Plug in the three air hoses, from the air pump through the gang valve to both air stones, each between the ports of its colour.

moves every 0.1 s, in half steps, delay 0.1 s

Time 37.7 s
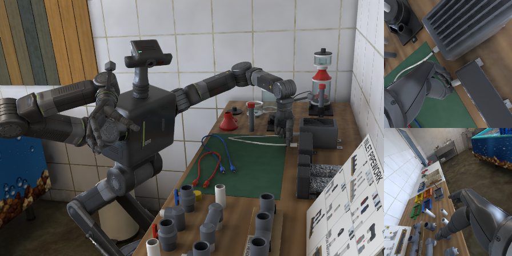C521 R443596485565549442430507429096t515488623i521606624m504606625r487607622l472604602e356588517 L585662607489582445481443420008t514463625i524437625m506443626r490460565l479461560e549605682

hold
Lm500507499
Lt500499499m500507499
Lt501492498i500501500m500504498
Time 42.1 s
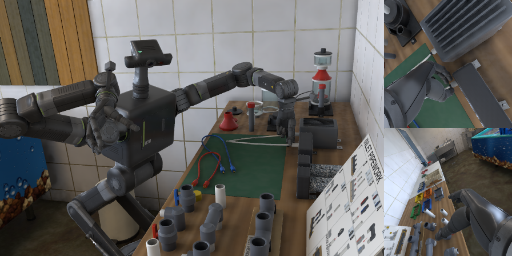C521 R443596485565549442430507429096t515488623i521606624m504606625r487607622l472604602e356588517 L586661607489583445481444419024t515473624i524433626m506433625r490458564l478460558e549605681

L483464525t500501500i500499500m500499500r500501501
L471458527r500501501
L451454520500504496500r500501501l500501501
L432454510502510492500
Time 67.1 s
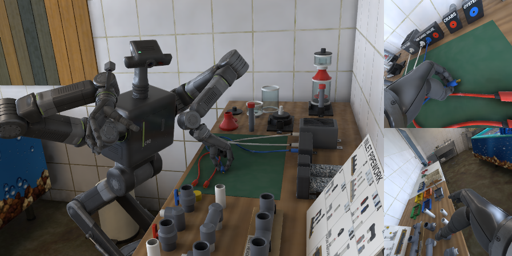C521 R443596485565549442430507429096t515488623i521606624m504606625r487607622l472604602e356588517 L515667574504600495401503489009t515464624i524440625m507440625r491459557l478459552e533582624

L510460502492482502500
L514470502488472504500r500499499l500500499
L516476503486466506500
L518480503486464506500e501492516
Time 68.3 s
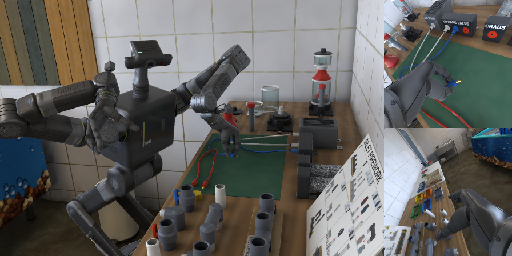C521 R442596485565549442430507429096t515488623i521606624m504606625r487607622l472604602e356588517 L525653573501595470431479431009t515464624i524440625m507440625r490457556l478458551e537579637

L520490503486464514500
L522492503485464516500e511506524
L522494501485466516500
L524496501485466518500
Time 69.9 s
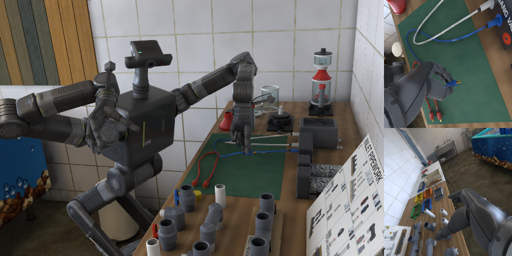C521 R443596485565549442430507429096t515488623i521606624m504606625r487607622l472604602e356589517 L538651571497583444502444417009t514464624i524440625m507440625r490457556l478458551e546589652

B501498495
B504491481
B508483463
L496498494500500500500 B511478451
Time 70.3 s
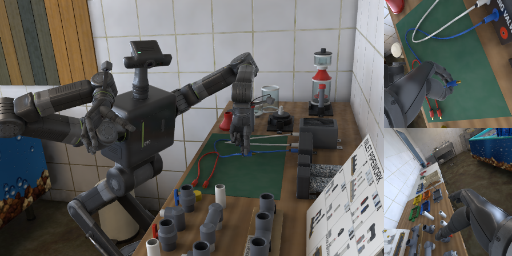C521 R437595484563549439428507431096t515488623i521606624m504606625r487607622l472604602e353589517 L536651566495583444499444417009t514464624i524440625m507440625r490457556l478458551e547589648

B511477450
B509481459
B505489477
hold
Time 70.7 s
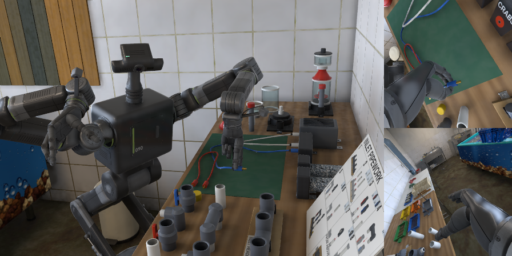C521 R416597471554549432419508442096t515488623i521606624m504606625r487607622l472604602e337589518 L525652540488583446488445418009t514464624i524441625m507440625r490457556l478458551e547589621

hold
hold
hold
hold
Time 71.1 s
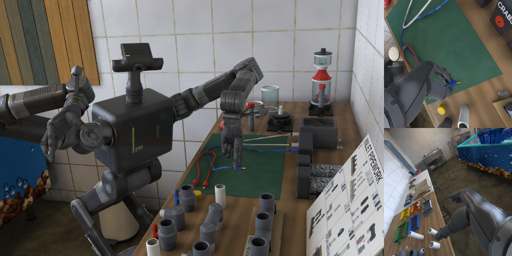C521 R416595474554549431419507442096t515488623i521606624m504606625r487607622l472604602e336588519 L526651542488583445488444418009t514464624i524441625m507440625r490457556l478458551e547589620

hold
hold
hold
L516508501
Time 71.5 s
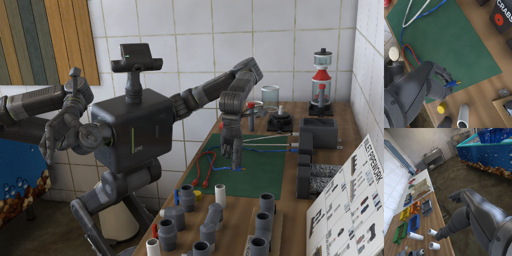C521 R416596472554549431419507442096t515488623i521606624m504606625r487607622l472604602e336589518 L525651541488583446488444418009t514464624i524441625m507440625r490457556l478458551e547589619

L530516495
L544520491
L548516490
L548512490
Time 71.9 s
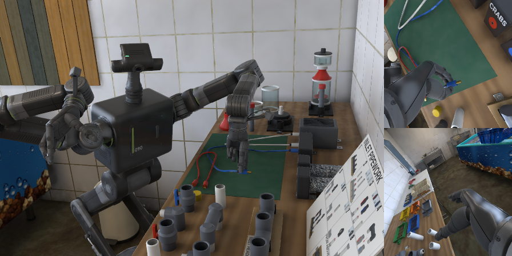C521 R416596472554549431419507442096t515488623i521606624m504606625r487607622l472604602e336589518 L533655539488583446488444418009t514464624i524441625m507440625r490457556l478458551e548592619

L544504489
L532500493
L520500497
L512498498
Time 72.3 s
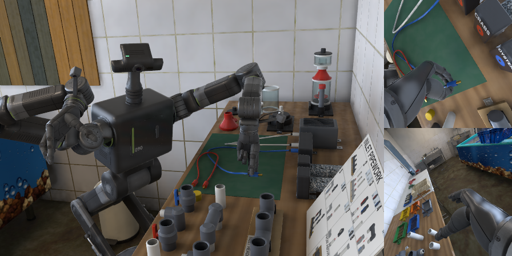C521 R416596473554549431419507442096t515488623i521606624m504606625r487607622l472604602e336589518 L539656537487583446488444418009t514464624i524441625m507440625r490457556l478458551e549594618

L508498500
L506496500
L504498502
L502498502
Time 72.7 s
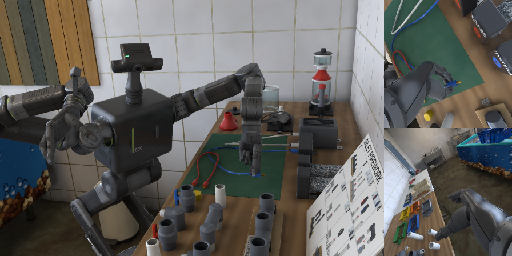C521 R416596473554549431419507442096t515488623i521606624m504606625r487607622l472604602e336589518 L541656537488583446488444418009t514464624i524441625m507440625r490457556l478458551e549594618

hold
hold
L516504497500496502500
L534510491500492502500
L554518486502488504500
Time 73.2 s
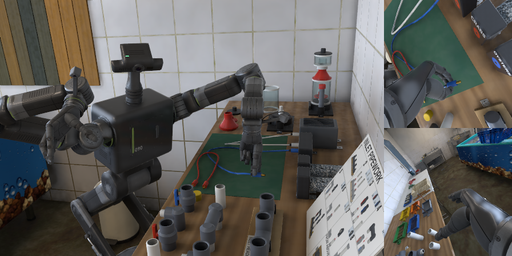C521 R416596473554549431419507442096t515488623i521606624m504606625r487607622l472604602e336589519 L542656536488583445489444418009t514464624i524441625m507440625r490457556l478458551e549595618

L565520482502488504500
L565516484500490504500
L558510486500492502500
L548504490
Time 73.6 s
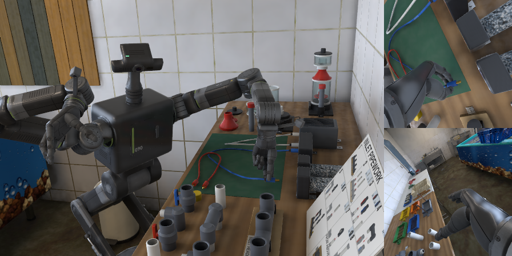C521 R416596472554549431419507442096t515488623i521606624m504606625r487607622l472604602e336589519 L554660533489583445496445417009t514464624i524441625m507440625r490457556l478458551e550599614

L538498491e495502482
L522498495
L508496498
hold
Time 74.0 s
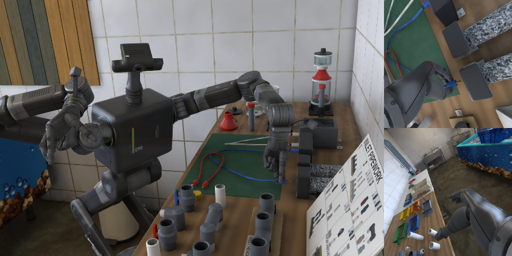C521 R416596473554549431419507442096t515488623i521606624m504606625r487607622l472604602e336589519 L562661531490583445498445416009t514464624i524441625m507440625r490457556l478458551e549601610

hold
L500498504
hold
L504498502
L512498500
L518498497
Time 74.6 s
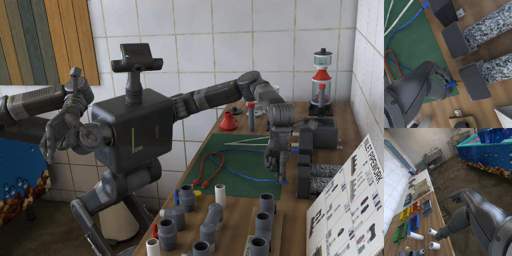C521 R416596472554549431419507442096t515488623i521606624m504606625r487607622l472604602e336589518 L562661531490583445498445417009t514464624i524441625m507440625r490457556l478458551e549601611

L524498497
L526498495
L526496495
L520496497
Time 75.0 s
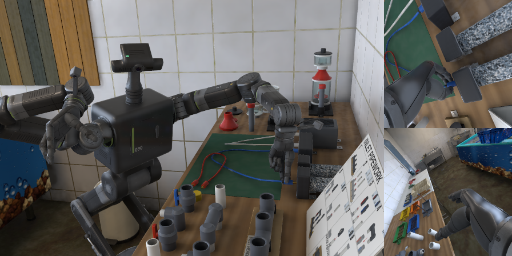C521 R416596472554549431419507442096t515488623i521606624m504606625r487607622l472604602e336589518 L566661530490583446498445416009t513464624i524441625m507440626r490457556l478458551e549602608

hold
hold
hold
L506498500t504482494i498509497m499511496
